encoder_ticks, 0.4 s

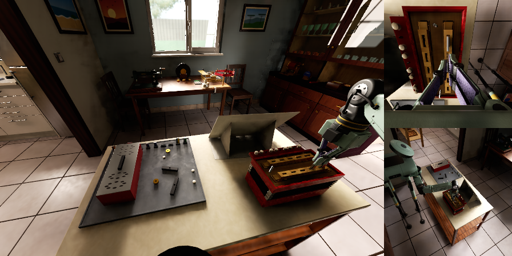R joints 102 107 -79 75 -76 105 63, 492 -511 210, 0 0 -100, -100 -5 0, 3. Torso joints 615. Base. Camera 243 -12 571, 81 -11 -58, -13 -99 0
3208,3268,1149,2902,1186,3241,2770,3,615,0,0,2048

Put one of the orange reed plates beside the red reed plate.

3213,3259,1144,2913,1181,3231,2774,0,615,0,0,2048
